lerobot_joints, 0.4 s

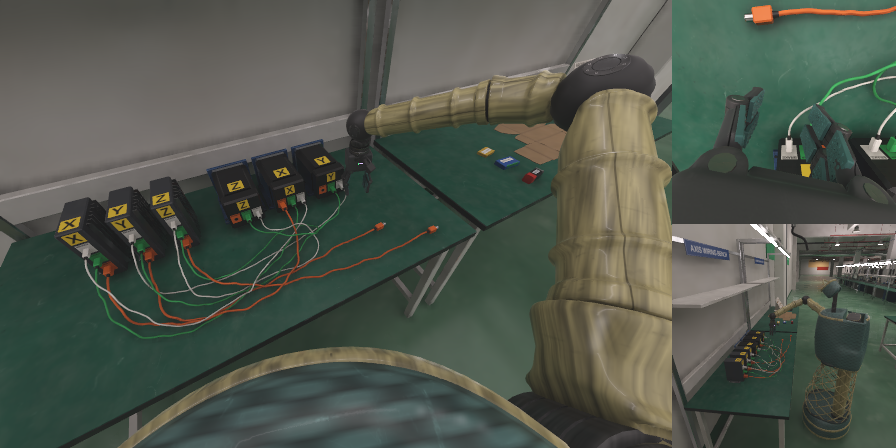R joints 113 34 53 93 -73 -66 46, 820 -181 123, 3 0 -100, -5 100 -1, 60. Torso joints 630. Base. Head -8 47. Camera 129 -11 678, 68 -9 -73, -14 -99 0
{"j1.pos": 112.7, "j2.pos": 34.4, "j3.pos": 53.5, "j4.pos": 92.7, "j5.pos": -72.6, "j6.pos": -66.2, "j7.pos": 46.4, "grip.pos": 54, "t1.pos": 629.8, "forward.pos": 0.0, "left.pos": 0.0, "turn_left.pos": 0.0, "pan.pos": -7.9, "tilt.pos": 46.9}

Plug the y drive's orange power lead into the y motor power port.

{"j1.pos": 117.1, "j2.pos": 38.4, "j3.pos": 48.4, "j4.pos": 100.4, "j5.pos": -73.5, "j6.pos": -63.8, "j7.pos": 76.1, "grip.pos": 54, "t1.pos": 628.5, "forward.pos": 0.0, "left.pos": 0.0, "turn_left.pos": 0.0, "pan.pos": -7.9, "tilt.pos": 46.9}
